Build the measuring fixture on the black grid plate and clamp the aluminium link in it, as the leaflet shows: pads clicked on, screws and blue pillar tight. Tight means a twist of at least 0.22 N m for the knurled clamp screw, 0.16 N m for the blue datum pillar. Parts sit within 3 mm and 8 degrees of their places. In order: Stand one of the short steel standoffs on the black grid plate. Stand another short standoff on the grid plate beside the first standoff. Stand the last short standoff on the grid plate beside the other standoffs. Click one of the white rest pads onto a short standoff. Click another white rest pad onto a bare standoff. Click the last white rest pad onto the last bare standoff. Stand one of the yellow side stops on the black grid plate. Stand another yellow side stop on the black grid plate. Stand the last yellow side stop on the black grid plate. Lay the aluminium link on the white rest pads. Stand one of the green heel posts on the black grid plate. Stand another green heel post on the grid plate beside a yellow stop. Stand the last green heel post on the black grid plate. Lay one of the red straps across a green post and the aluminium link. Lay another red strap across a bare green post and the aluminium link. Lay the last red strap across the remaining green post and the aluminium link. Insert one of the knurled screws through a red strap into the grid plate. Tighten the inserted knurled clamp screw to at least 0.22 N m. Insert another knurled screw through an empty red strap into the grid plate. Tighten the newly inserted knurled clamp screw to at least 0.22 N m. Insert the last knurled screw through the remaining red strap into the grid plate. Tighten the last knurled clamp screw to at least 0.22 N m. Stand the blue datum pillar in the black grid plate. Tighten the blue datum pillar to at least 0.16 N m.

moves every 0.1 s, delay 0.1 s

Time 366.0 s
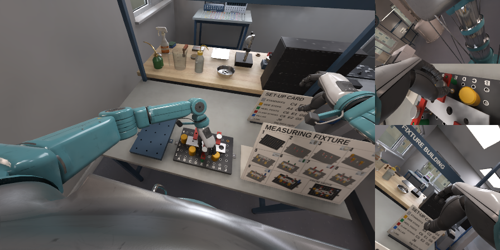C553 R595569331514583554520444580065t515506625i524587625m507587626e630562231 L521640318500600500440500580027t524474624i524432625m504432625e448579310 E514553

Lt494504500m502497500
hold
hold
Lm500500501
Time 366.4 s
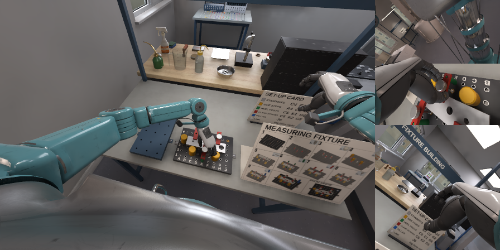C553 R595569331514583554520444580065t515506625i524587625m507587626e630562231 L521640318500600500440500580041t516482624i524425625m507425625e448579310 E514553

hold
L500498500t499500500
L500489500
L499479501500499500500
L496469503500496500500
L491465506500492500500
